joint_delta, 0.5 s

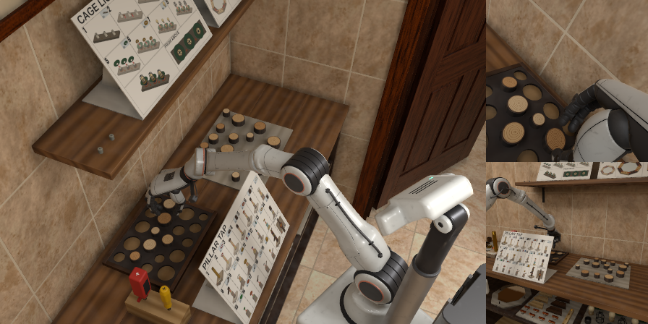R joints -9 44 82 38 31 -75, 780 203 90, 2 4 -100, 78 62 4, 41, tips 21 35 176, 34 98 178, 9 98 178, -14 58 89, -31 56 80. Torso joints 536. Base. Camera -177 746 1523, 49 -46 -74, -68 -73 1

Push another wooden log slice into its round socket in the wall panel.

R600481532521482511499t500500500m501500500r500499505l500500503 B500500500
